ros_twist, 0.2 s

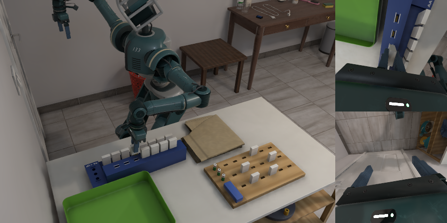R 381 -293 417, 0 0 -100, 0 100 0, 110. L 394 495 160, 12 -2 -99, -14 -99 0, 15. Base. Camera 843 1407 1141, -45 -65 -61, -83 56 0

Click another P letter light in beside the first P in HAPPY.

right_twist: {linear: {x: 0.000, y: 0.000, z: 0.000}, angular: {x: 0.00, y: 0.00, z: 0.00}}
right_gripper: {position: 0.110}
left_twist: {linear: {x: 0.000, y: -0.001, z: -0.041}, angular: {x: 0.00, y: 0.00, z: 0.00}}
left_gripper: {position: 0.000}
cmd_vel: {linear: {x: 0.000, y: 0.000}, angular: {z: 0.00}}
